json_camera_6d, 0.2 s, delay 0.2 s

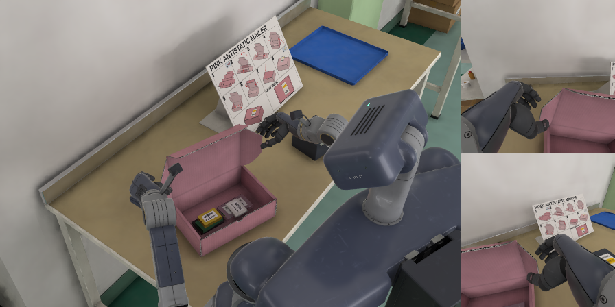R 96 -45 1527, -71 52 47, -15 -77 63, 42, tips 17 20 125, 20 79 126, 4 75 125, -12 71 122, -28 76 110. L -189 86 1389, 29 7 96, 85 45 -28, 39, tips 17 -20 124, 20 -78 125, 4 -70 125, -13 -71 122, -27 -72 110. Base. Camera 1241, 1 -72 -69
{"right": {"position": [0.096, -0.045, 1.527], "rotation": [-0.690, -0.374, -0.619, -0.147, -0.766, 0.626], "gripper": 0.042, "thumb": [0.017, 0.020, 0.125], "index": [0.020, 0.079, 0.126], "middle": [0.004, 0.075, 0.125], "ring": [-0.012, 0.071, 0.122], "little": [-0.028, 0.076, 0.110]}, "left": {"position": [-0.189, 0.086, 1.389], "rotation": [0.447, -0.892, -0.071, 0.848, 0.447, -0.284], "gripper": 0.039, "thumb": [0.017, -0.020, 0.124], "index": [0.020, -0.078, 0.125], "middle": [0.004, -0.070, 0.125], "ring": [-0.013, -0.071, 0.122], "little": [-0.027, -0.072, 0.110]}, "base": [0.000, 0.000, 0.000]}

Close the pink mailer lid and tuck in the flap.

{"right": {"position": [0.103, -0.057, 1.549], "rotation": [-0.583, -0.297, -0.756, -0.500, -0.602, 0.622], "gripper": 0.058, "thumb": [0.015, 0.010, 0.125], "index": [0.021, 0.083, 0.126], "middle": [0.004, 0.083, 0.125], "ring": [-0.012, 0.084, 0.122], "little": [-0.027, 0.086, 0.109]}, "left": {"position": [-0.213, 0.087, 1.396], "rotation": [0.549, -0.810, -0.208, 0.606, 0.556, -0.569], "gripper": 0.058, "thumb": [0.016, -0.010, 0.124], "index": [0.020, -0.083, 0.125], "middle": [0.004, -0.083, 0.125], "ring": [-0.012, -0.084, 0.122], "little": [-0.027, -0.086, 0.109]}, "base": [0.000, 0.000, 0.000]}
